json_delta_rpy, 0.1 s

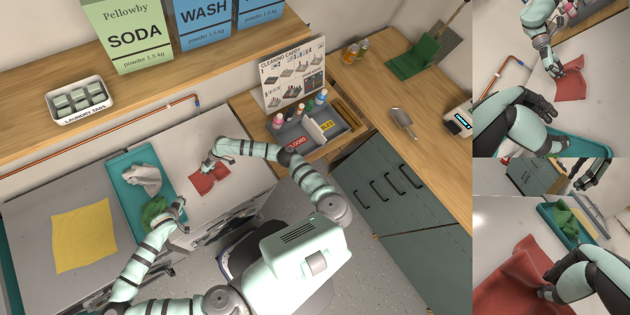R 528 -20 44, 0 2 -100, 0 100 2, 0, tips 12 28 105, 18 41 105, 4 40 106. L 430 176 142, 0 0 -100, -69 72 0, 30, tips 13 -18 105, 18 -61 105, 3 -61 105. Base. Camera 143 163 1234, 28 -27 -92, -60 -80 4

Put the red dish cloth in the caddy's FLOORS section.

{"right": {"position": {"x": -0.6, "y": -0.3, "z": 9.4}}}
